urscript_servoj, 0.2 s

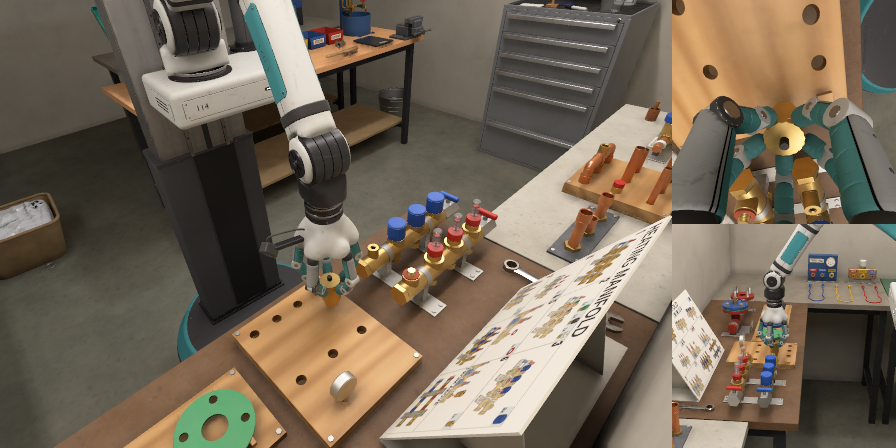R joints 5 46 102 0 32 -120, 587 -45 75, 0 0 -100, -41 91 0, 34, tips 0 -25 146, 24 -8 146, 15 20 146, -15 20 146, -24 -8 146. Torso joints 785. Base. Camera 997 -326 585, -64 47 -61, 62 78 -5
servoj([0.0872, 0.7962, 1.7845, 0.0023, 0.5617, -2.0857])
rq_move(200)
set_thumb([0.000, -0.025, 0.146])
set_index([0.024, -0.008, 0.146])
set_middle([0.015, 0.020, 0.146])
set_ring([-0.015, 0.020, 0.146])
set_little([-0.024, -0.008, 0.146])
set_torso([0.785])
set_base([0.000, 0.000, 0.0000])

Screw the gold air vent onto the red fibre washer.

servoj([0.0733, 0.7502, 1.7823, 0.0001, 0.6110, -2.1833])
rq_move(225)
set_thumb([0.000, -0.014, 0.141])
set_index([0.010, -0.004, 0.139])
set_middle([0.006, 0.008, 0.139])
set_ring([-0.006, 0.008, 0.139])
set_little([-0.011, -0.004, 0.139])
set_base([0.000, 0.000, -0.0001])
